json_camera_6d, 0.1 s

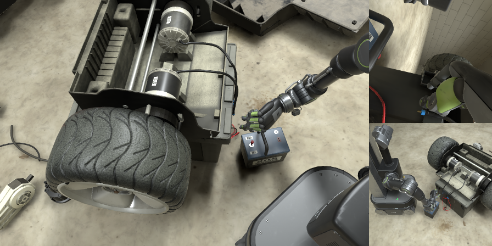R 202 -2 968, -85 3 53, -34 73 -59, 11, tips 16 32 113, 18 69 113, 6 50 70, -12 46 64, -26 44 58. Camera 1119, -10 -47 -88
{"arm": {"position": [0.202, -0.002, 0.968], "rotation": [0.406, 0.680, 0.610, -0.344, 0.732, -0.588], "gripper": 0.011, "thumb": [0.016, 0.032, 0.113], "index": [0.018, 0.069, 0.113], "middle": [0.006, 0.050, 0.070], "ring": [-0.012, 0.046, 0.064], "little": [-0.026, 0.044, 0.058]}}

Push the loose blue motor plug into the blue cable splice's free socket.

{"arm": {"position": [0.201, -0.002, 0.969], "rotation": [0.407, 0.680, 0.610, -0.344, 0.732, -0.588], "gripper": 0.015, "thumb": [0.016, 0.027, 0.114], "index": [0.019, 0.074, 0.113], "middle": [0.006, 0.050, 0.076], "ring": [-0.012, 0.046, 0.064], "little": [-0.026, 0.044, 0.058]}}
